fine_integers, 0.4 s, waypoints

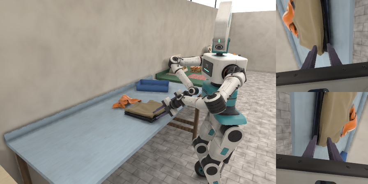R 398 -84 865, 63 -43 -65, 53 -37 76, 36. L 513 81 865, 63 -43 -64, -53 37 -76, 36. Base. Camera 617 1299 1486, 2 -94 -34, -100 -2 -1
39793,-8417,86496,20616,10750,5065,3576,51298,8072,86530,-11794,22506,-10456,3606,0,0,0

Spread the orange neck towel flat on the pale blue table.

37938,-7123,90423,20607,10759,5067,3576,49410,9387,90395,-11790,22520,-10455,3606,-1,1,-1
